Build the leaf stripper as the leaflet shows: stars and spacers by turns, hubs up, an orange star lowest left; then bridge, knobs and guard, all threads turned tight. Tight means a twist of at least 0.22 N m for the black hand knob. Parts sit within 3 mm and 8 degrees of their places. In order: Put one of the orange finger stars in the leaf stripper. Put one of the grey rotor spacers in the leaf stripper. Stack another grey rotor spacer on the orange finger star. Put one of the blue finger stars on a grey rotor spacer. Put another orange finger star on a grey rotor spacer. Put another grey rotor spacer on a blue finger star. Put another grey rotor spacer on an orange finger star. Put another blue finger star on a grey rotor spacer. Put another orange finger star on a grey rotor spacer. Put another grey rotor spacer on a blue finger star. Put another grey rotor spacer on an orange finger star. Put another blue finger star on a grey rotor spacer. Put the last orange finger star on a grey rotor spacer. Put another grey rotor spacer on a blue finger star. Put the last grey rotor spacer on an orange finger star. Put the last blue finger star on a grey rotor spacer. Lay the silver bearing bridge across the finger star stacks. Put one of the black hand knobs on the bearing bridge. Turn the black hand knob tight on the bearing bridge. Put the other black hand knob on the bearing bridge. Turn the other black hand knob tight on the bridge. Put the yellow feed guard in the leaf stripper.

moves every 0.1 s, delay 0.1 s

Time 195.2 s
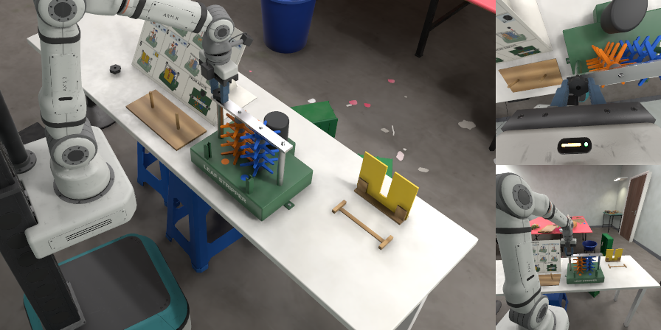C548 R479754545500600500561500421035e401658512

R500500500500500500512
hold
hold
hold
R500500500500492500500
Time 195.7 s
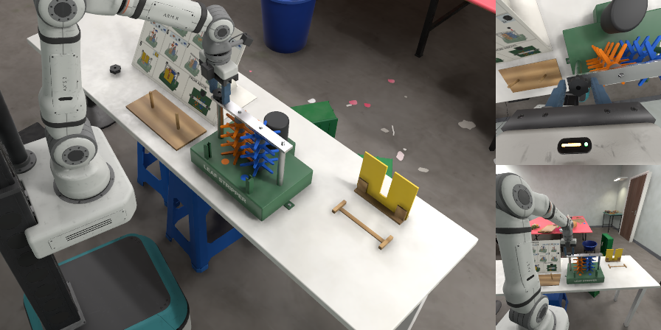C548 R480754545500600500561500421047e401658512

R500500500500479500500
R500500500500463500500
R500499500500450500500
R500499500500442500500
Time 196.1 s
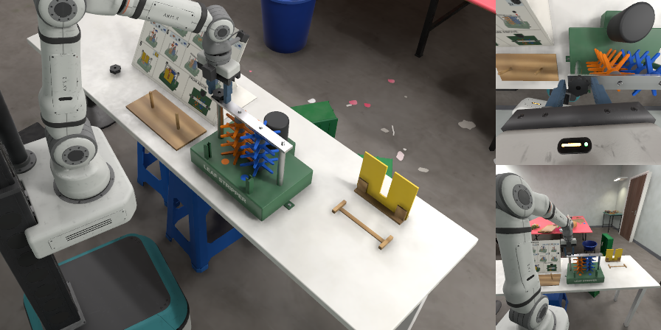C548 R480754545500600500580500441047e401658512

R500500500500439500500
R500500500500439500500
R500500500500439500500
R500500500500439500500
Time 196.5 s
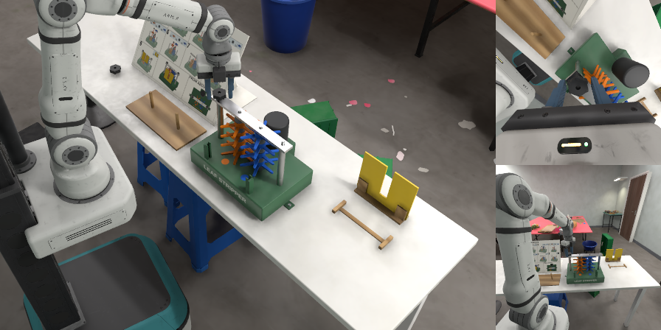C548 R480754545500600500598500520047e401658512

R500500500500439500500
R500500500499440500500
R500500500499440500500
R500500500500439500500
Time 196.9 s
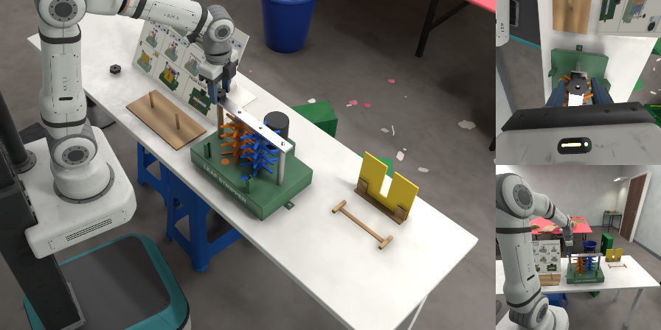C548 R480754545500600500548500588047e401658512

R500500499500439501500
R500499499500439501500
R500499500500439500500
R500500500500439500500
